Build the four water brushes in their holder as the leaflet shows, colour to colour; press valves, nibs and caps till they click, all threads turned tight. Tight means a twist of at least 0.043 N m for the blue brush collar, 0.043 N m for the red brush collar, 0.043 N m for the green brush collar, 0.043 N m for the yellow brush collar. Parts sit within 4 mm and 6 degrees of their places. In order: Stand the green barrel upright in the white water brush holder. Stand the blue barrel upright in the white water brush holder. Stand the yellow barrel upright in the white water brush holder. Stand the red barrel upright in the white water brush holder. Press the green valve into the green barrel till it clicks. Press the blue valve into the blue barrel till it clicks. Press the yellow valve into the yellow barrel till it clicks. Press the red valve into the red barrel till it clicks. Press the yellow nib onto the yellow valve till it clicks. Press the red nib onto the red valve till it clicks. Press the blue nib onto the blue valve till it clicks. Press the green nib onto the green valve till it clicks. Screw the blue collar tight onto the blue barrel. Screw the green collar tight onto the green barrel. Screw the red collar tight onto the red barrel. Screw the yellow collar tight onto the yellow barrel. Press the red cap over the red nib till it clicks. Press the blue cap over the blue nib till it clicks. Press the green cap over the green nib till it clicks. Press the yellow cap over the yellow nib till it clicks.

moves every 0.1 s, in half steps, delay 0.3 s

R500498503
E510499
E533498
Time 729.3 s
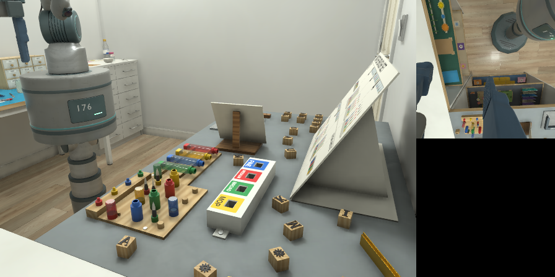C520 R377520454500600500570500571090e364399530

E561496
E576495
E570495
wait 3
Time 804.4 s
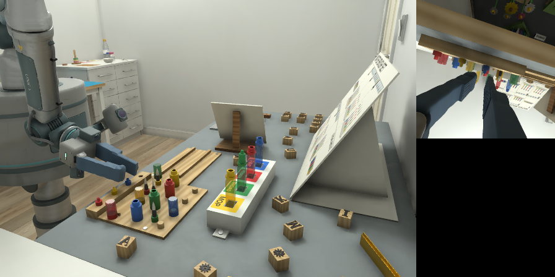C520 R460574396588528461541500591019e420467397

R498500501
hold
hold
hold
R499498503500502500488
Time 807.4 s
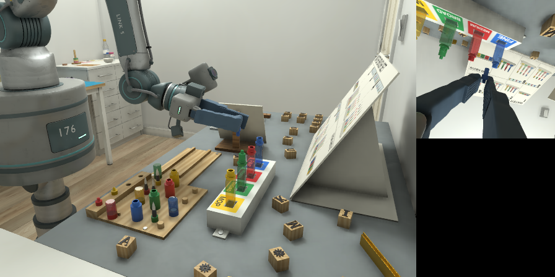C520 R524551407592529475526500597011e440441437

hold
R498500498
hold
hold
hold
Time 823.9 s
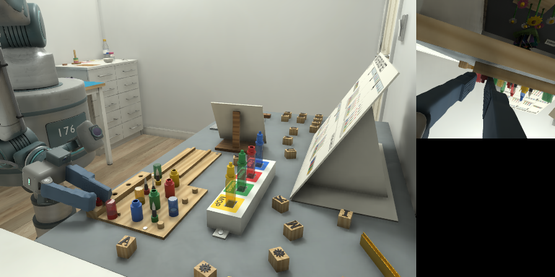C520 R451577376588527461541500591019e400465388

hold
hold
hold
R500498504500500500488
hold
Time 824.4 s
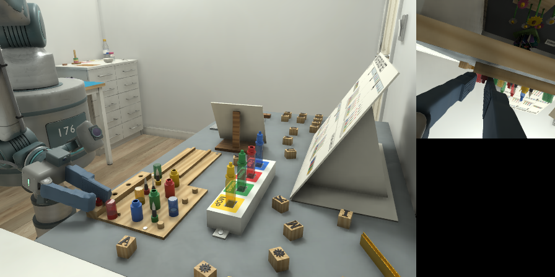C520 R451577376588527461541500591019e400466387

hold
hold
R499490503
R499480503
R499460503
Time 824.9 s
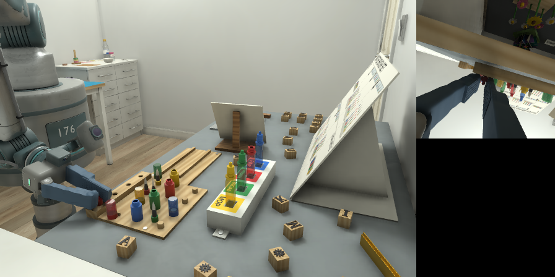C520 R452577376588528461541500591011e400466388

R499434503
R511414504
R528408509
R558424517
R589450526
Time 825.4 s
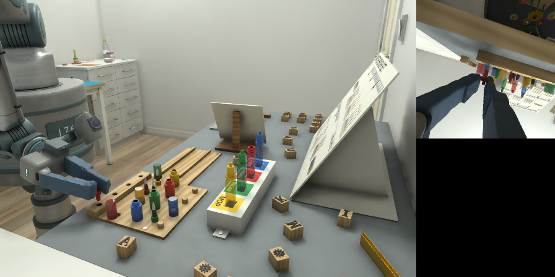C520 R452568376588528461541500591011e399453392

R610474529
R614484530
R612486531502500499500
R613486532
R613488533
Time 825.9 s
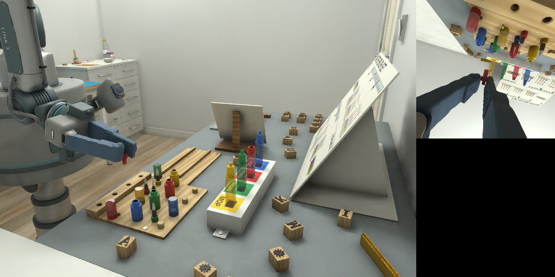C520 R471554381588528461541500591011e416441409

R614490532
R614490532
R614488532
R609488532501500502500
R601488528
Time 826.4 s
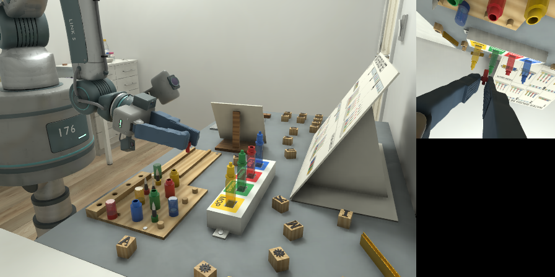C520 R498552387588528461541499591011e430440422

R579494523
R548500514500500500500
R518504506
hold
hold
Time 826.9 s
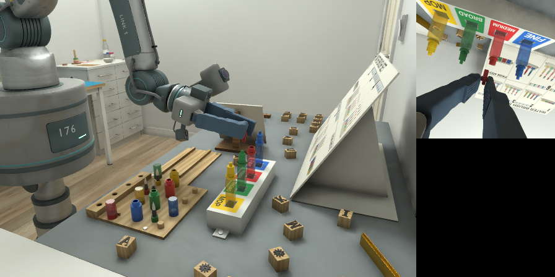C520 R526551394587529461541499591011e441442436

hold
R498498501
hold
hold
R497498499
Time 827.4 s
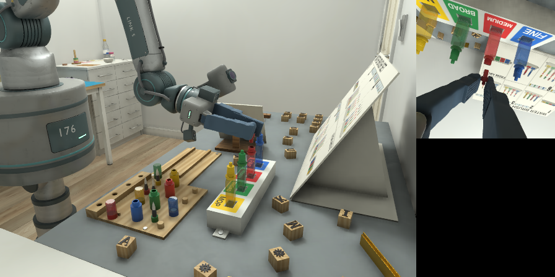C520 R527551394587529461541499591011e442443436

hold
hold
hold
R498496501503500497500
R497496497505500491500
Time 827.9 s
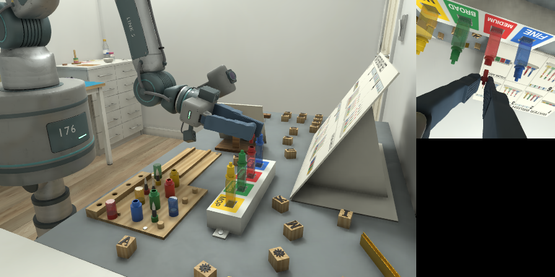C520 R527552394587529461541499591011e442443436

R497500497507500491500
R497504499
R498508501
R499510503
R499510503
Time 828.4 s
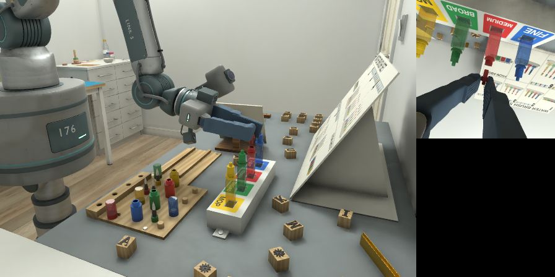C520 R527552394588527462541494591011e442445435

R499508503
R498508501
R498510501
R498510501
R498512501
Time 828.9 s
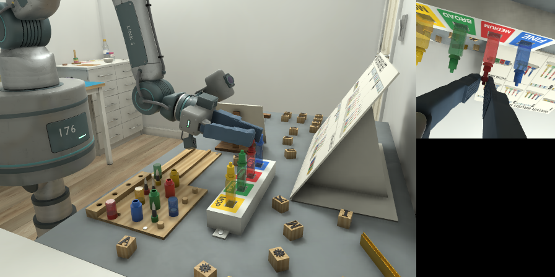C520 R527555394589526462541494591011e443447434

R498514501
R498516501
R496516501
R498498501
hold
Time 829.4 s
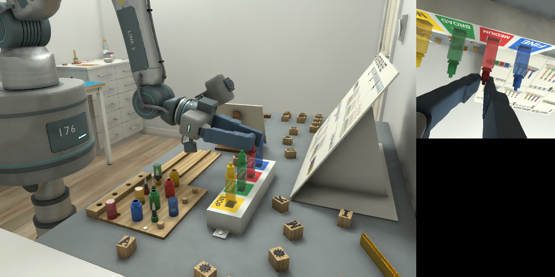C520 R527557394589526462541494591011e444450433

hold
hold
hold
hold
R496498501500500500510
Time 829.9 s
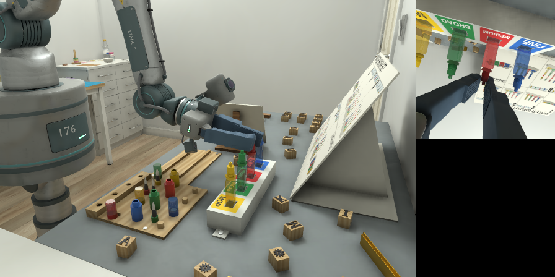C520 R527557393588527462541494591011e444449433

R496498501500500500504
hold
R499496503
R488492508
R469482516
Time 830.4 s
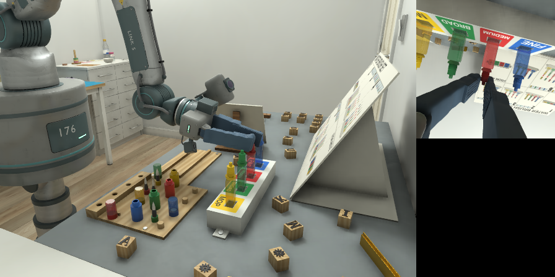C520 R527557394589526462541494591021e444449433

R456482520500498506500
R453488517502496514500
R451502511507492529500
R442512510512488544500
R433516506511490555500
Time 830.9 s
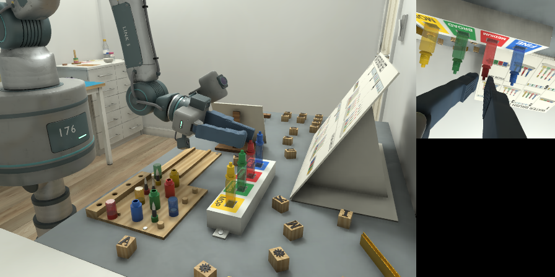C520 R522555396588528462541494591016e442445434

R424518505504498563500
R423518504501502567500
R423518507501498572500
R424518506507490572500
R425516514517482569500
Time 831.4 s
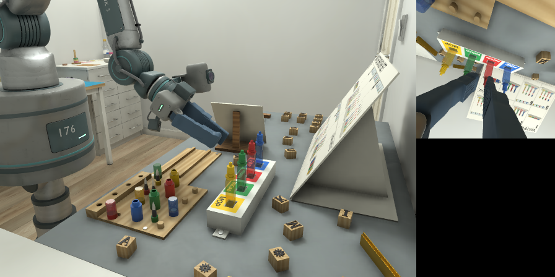C520 R507558398573561470536503593016e430429437

R424514511524478564500
R427512511533474557500
R432510512543472547500
R436508514549474535500
R449510512544480521500
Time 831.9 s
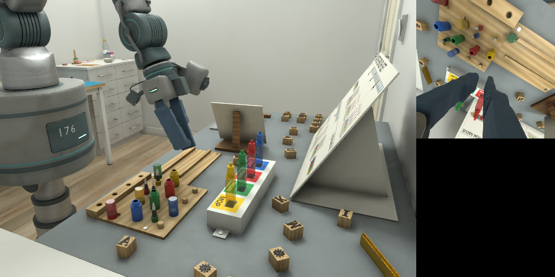C520 R487563400528594482520513597016e425422440

R469518510528490511500
R485522507511496506500
R495514505
hold
hold
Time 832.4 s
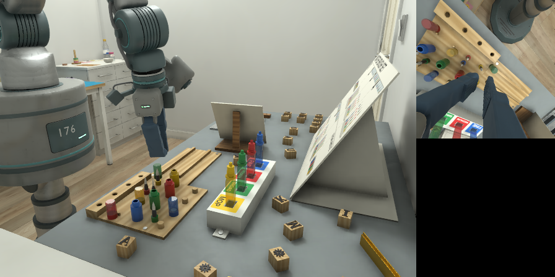C520 R473567402502598519501481598016e425430429

hold
hold
hold
R500504502500502500497
R500514502
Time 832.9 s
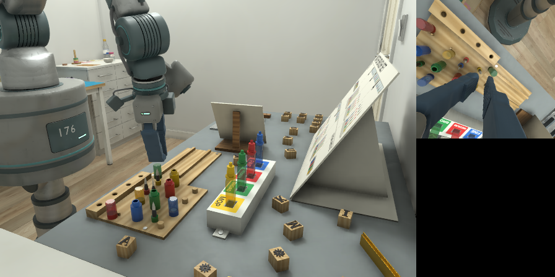C520 R473568402501598519501481598016e426430429

R500534502500502500500
R500550500
R498558500
R500552500
R498536500
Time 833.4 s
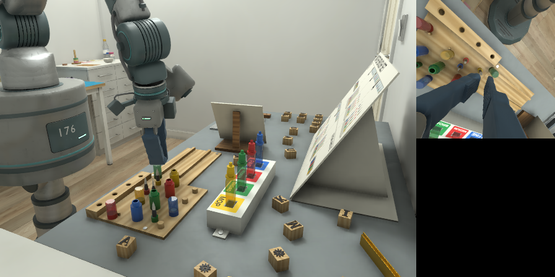C520 R473573402501598519502481598013e428435427

R498518500
hold
hold
hold
R500498500500500500494
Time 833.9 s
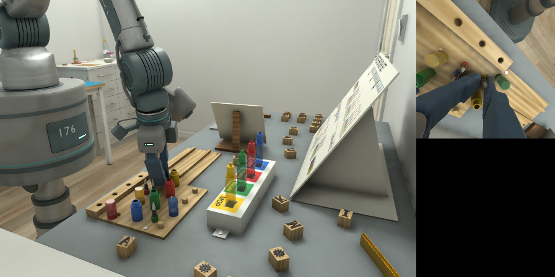C520 R473583402501598519502481598013e431440424

hold
hold
hold
R498498502
hold
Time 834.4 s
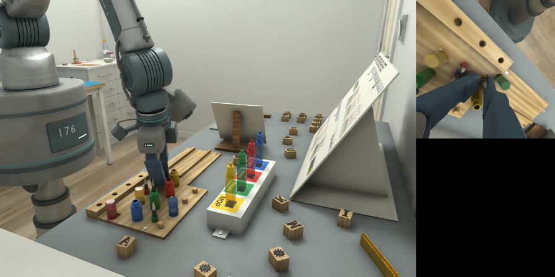C520 R473583402501598519502481598012e431441424

R498490502500500500497
R498476502
R498452502
R498424502
R505406497498492500500
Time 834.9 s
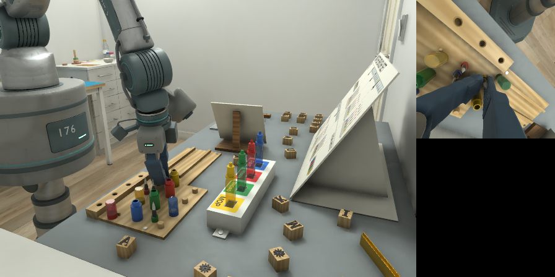C520 R473583402501598519502481598007e431440424

R519406484498480500500
R540424466496460499500
R561450447496440499500
R572470438496428500500
R577478431496422500500
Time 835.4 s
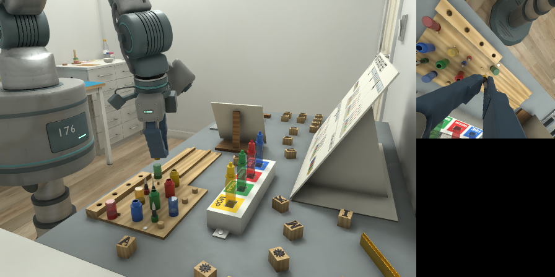C520 R474565400500598518496482598007e426430429

R578478429498422500500
R577478428497422501500
R573480432499426502500
R567482438500434503500
R555488447500444503500
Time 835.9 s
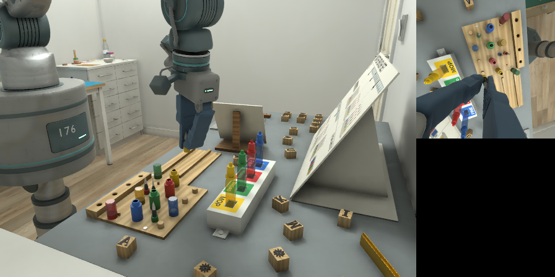C520 R495555382490599513435484574007e437447424

R534500466501464502500
R514506485500482500500
R502504496
R499500503497498499500
hold
